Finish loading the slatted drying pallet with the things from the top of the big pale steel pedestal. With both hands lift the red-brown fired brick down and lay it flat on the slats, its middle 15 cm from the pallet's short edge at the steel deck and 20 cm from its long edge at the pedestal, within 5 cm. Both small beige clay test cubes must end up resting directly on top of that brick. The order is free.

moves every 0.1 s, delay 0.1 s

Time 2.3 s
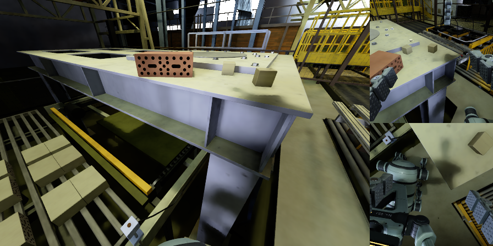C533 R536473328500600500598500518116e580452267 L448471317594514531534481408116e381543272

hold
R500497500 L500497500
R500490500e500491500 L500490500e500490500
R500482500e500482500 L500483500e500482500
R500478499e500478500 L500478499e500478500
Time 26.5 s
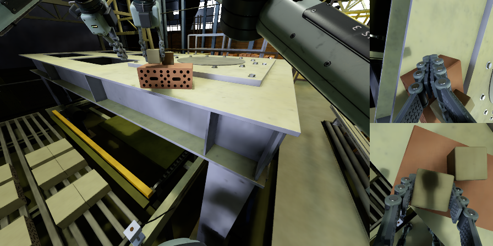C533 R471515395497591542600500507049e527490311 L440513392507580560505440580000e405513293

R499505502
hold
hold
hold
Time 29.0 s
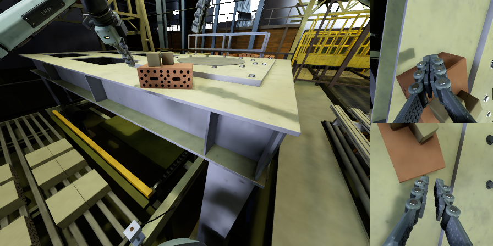C533 R518492391476588542548474583004e581483308 L445519395507580560505440580000e407516294

R521536505501482495500e527519502
R515539505501482496500e524519502
R509540505502483496500e519521504
R504537504502485496500e514519503
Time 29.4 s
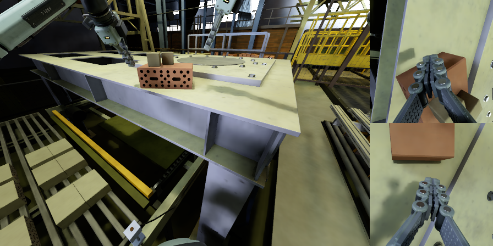C533 R527509393471588537521468592000e592493309 L445520395507580560505440580000e407516294

R500528503502488497500
R499517502501493498500
R499508500500497499500
hold
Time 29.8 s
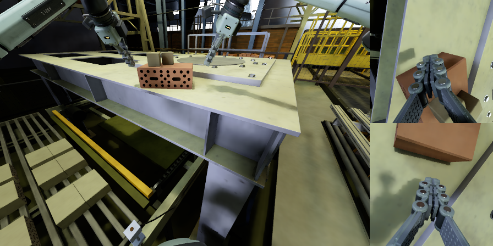C533 R527520394469589534506466594000e594497310 L445519395507580560505440580000e407516294

R500500500
hold
R499501500 L500501501
R494504502 L503505503
R489507504 L507509506
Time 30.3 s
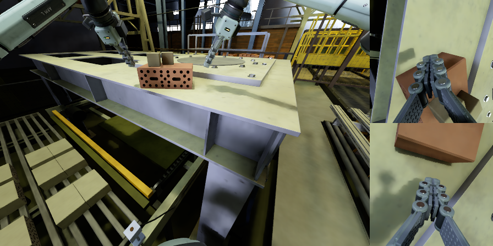C533 R526520394469589534506466594000e594497311 L446520396507580560505440580000e408516295

R483511505 L511514510
R481513506 L513517512
R485511505 L511514510
R490507503 L507507506
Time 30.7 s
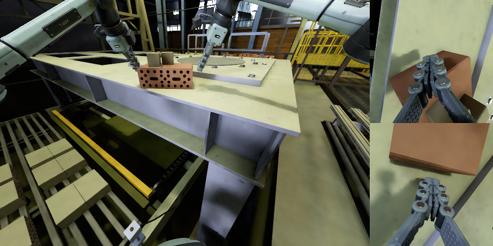C533 R519525397469589534505466594000e589498314 L450527400507580560505440580000e412518297

R494503501 L506502501
R494500500 L506500499500500499500
R491498499500499501500 L510499499500501499500
R489497498501498502500 L514498499500502499500
